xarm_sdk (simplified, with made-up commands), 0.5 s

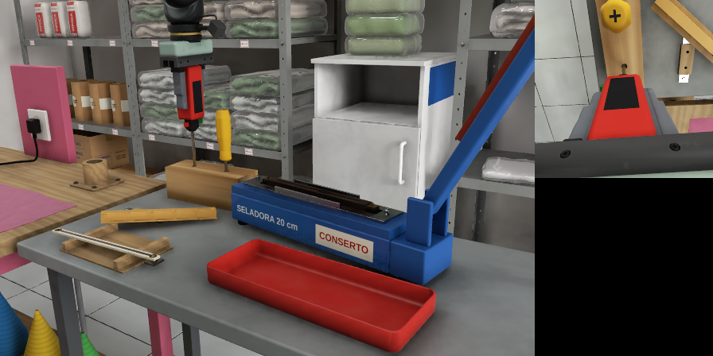R 722 -88 1008, 0 0 -100, -97 22 0, 42. Base. Camera -240 -616 1169, 89 34 -29, 35 -94 -3
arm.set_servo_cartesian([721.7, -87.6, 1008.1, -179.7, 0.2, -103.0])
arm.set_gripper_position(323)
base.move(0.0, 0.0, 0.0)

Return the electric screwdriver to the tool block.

arm.set_servo_cartesian([720.9, -87.5, 954.7, -179.8, 0.2, -103.0])
arm.set_gripper_position(246)
